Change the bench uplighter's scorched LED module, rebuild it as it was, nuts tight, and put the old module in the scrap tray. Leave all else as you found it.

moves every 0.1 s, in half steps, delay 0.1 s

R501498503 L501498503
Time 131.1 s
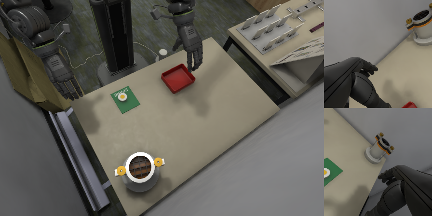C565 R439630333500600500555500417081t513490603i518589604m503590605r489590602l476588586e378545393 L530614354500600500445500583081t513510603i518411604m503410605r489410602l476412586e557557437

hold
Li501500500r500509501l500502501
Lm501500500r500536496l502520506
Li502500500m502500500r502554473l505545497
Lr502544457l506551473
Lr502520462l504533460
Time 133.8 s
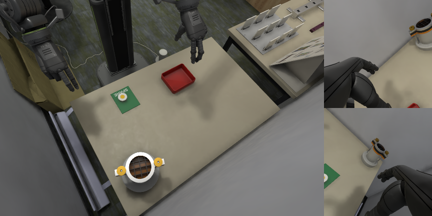C565 R439618333500600500555500417081t513489603i520589604m505590605r491533556l482532551e378534394 L530601354500600500445500583081t513511603i520411604m505410605r491467556l482468550e557546437

hold
hold
L500504500500516500500t500498500i500504501m500502500
L497514496500532500500t500493501i500510501m500507500
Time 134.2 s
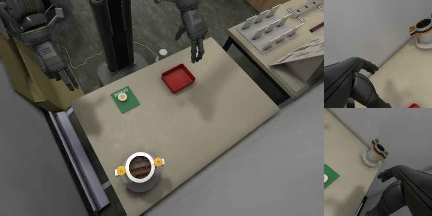C565 R439617333500600500555500417081t513489603i520589604m505590605r491533556l482532551e378533393 L530601353500600500445500583081t513511603i520411604m505411605r491467556l482468550e557545437

L498520495500554500500t500488501i500514501m500512500
L497524492499568502500t500485501i500512500m500512500
L499524493497576501500t500487500i500511500m500512500e542544513
L497524492497580501500t500488500i500511500m500512500e538548509
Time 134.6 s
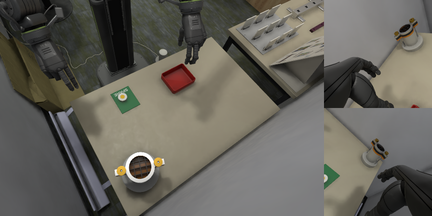C565 R439617333500600500555500417081t513489603i520589604m505590605r491533556l482532551e378533394 L529605352500600501473499596059t513497605i520426605m505423605r491467556l482468550e561549438

L497522492497580501500t500488500i500511500m500512500
L498522490499580502500t500495500i500505500m500510500
L498524490499582502500t500497500i500504500m500505500
L500524491497582501500t500497500m500503500
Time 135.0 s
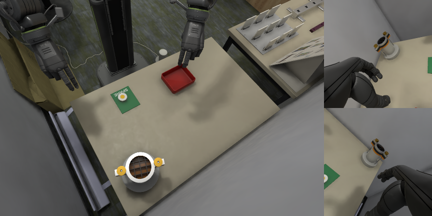C565 R439617333500600500555500417081t513489603i520589604m505590605r491533556l482532551e378533393 L528609350500600501518499598036t513486605i520437606m505437605r491467556l482468550e567557440

L499524493497582501500t501488498i500508499m500505499r500499499l500499499
L497524492497582501500t500499500i500501500m500501500
L497524492498582499500t500501500i500499500
L497526492498580499500l501500501e462554453
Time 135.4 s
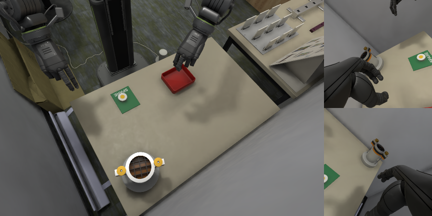C565 R439617333500600500555500417081t513489603i520589604m505590605r491533556l482532551e378533393 L528613348500600500560500580027t513480604i520442605m505440605r492466555l482467549e568570436

L495524491497572501500e455538454
L496524494499560502500
L497514496497538501500
L498508499498520499500
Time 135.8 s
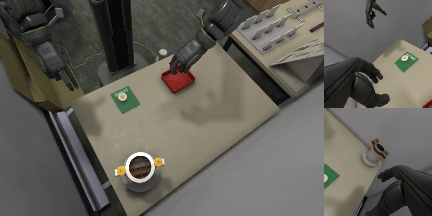C565 R439617333500600500555500417081t513489603i520589604m505590605r491533556l482532551e378533394 L528617346499600500586500551031t513483604i520439605m505439605r492466555l482467550e562577429

hold
hold
L500498504500500500500
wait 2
L503498504
L504496506
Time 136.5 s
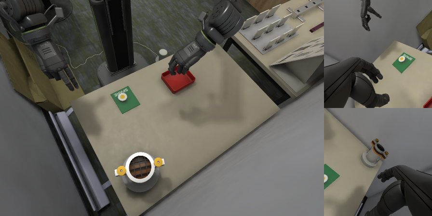C565 R439617333500600500555500417081t513489603i520589604m505590605r491533556l482532551e378533394 L527618346500600500589500546031t513483604i520439605m505439605r492466555l482467550e560578427

hold
hold
L500498504
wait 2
R499498502
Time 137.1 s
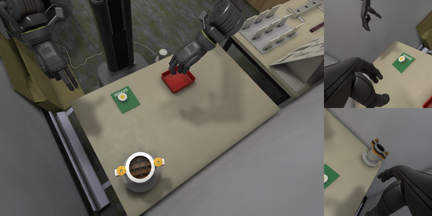C565 R439617333500600500555500417081t513489603i520589604m505590605r491533556l482532551e378533394 L528617346500600500589500546031t513483604i520439605m505439605r492466555l482467550e560578428

R500494500497500496500
R501490494493500492500e480518500
R502484486487498485500e463536503
R504480478483498479500e448554502
R507478472480498473500e439574502
